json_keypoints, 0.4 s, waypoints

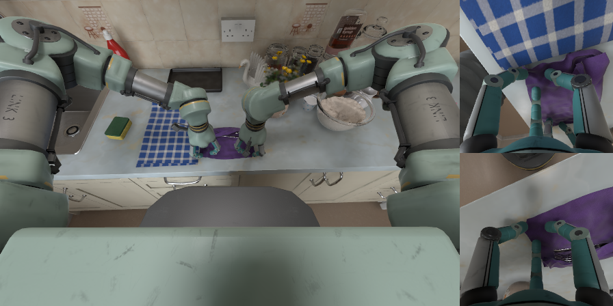R 429 -78 927, 0 0 -100, 75 66 0, 34, tips 0 -25 146, 22 12 146, -21 13 147. L 424 92 927, 0 -1 -100, 97 26 0, 32, tips 0 24 147, 21 -12 146, -21 -12 146. Base. Head 0 60. Camera 94 0 1485, 50 0 -87, 0 -100 0
{"right": {"points": [429.1, -77.5, 1046.7, 408.5, -95.3, 926.8, 448.7, -59.8, 926.6], "thumb": [0.0, -24.8, 146.4], "index": [21.5, 12.4, 146.4], "middle": [-21.5, 12.6, 146.9]}, "left": {"points": [424.6, 93.2, 1046.8, 449.8, 99.1, 926.8, 399.2, 85.6, 926.9], "thumb": [0.0, 24.4, 146.6], "index": [20.6, -12.4, 146.1], "middle": [-20.8, -12.3, 146.3]}, "base": [0.0, 0.0, 0.000], "head": [-0.002, 1.046]}

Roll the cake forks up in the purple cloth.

{"right": {"points": [428.4, -77.5, 1041.3, 407.9, -95.1, 921.4, 447.9, -59.8, 921.2], "thumb": [0.0, -24.9, 146.4], "index": [21.8, 12.3, 146.4], "middle": [-21.6, 12.6, 146.9]}, "left": {"points": [424.9, 93.3, 1041.0, 450.0, 99.1, 921.0, 399.6, 85.7, 921.1], "thumb": [0.0, 24.5, 146.6], "index": [20.7, -12.5, 146.1], "middle": [-20.9, -12.4, 146.2]}, "base": [-0.1, 0.0, 0.000]}
